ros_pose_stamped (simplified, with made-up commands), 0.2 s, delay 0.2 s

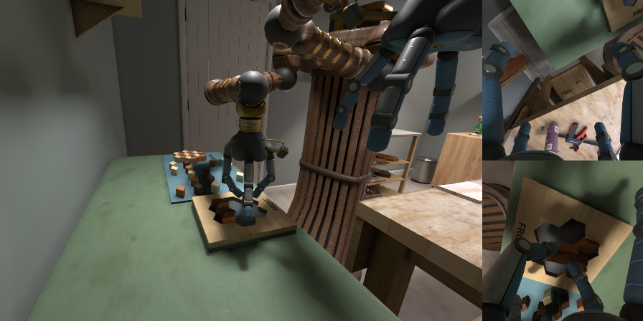R 654 189 103, -2 -1 -100, 79 -61 -1, 26, tips 0 -24 179, 138 0 164, 0 22 179, -137 0 165. L 633 530 334, 0 0 -100, 0 -100 0, 195, tips 0 110 179, 110 0 179, 0 -110 179, -110 0 179. Base. Camera 1018 635 377, -58 -76 -30, -80 59 4
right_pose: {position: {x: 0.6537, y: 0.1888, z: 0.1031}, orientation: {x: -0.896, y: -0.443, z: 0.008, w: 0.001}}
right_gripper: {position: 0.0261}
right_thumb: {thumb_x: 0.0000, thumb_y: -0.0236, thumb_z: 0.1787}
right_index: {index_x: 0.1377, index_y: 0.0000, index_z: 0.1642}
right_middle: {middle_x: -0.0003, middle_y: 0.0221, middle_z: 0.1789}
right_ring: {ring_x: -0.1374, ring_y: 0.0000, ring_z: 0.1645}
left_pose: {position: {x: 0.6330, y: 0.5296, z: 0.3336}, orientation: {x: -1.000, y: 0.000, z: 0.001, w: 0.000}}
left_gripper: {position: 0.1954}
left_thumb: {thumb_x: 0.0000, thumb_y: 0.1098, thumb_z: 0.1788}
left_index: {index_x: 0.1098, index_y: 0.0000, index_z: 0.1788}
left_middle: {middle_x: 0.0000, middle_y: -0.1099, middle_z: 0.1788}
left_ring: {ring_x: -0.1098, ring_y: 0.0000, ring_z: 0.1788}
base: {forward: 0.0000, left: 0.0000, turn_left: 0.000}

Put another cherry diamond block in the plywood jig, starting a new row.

right_pose: {position: {x: 0.6694, y: 0.2289, z: 0.0909}, orientation: {x: -0.924, y: -0.382, z: -0.002, w: 0.000}}
right_gripper: {position: 0.0108}
right_thumb: {thumb_x: 0.0000, thumb_y: -0.0225, thumb_z: 0.1779}
right_index: {index_x: 0.1373, index_y: 0.0000, index_z: 0.1644}
right_middle: {middle_x: -0.0003, middle_y: 0.0200, middle_z: 0.1779}
right_ring: {ring_x: -0.1373, ring_y: 0.0000, ring_z: 0.1646}
left_pose: {position: {x: 0.6330, y: 0.5294, z: 0.3338}, orientation: {x: -1.000, y: 0.000, z: 0.001, w: 0.001}}
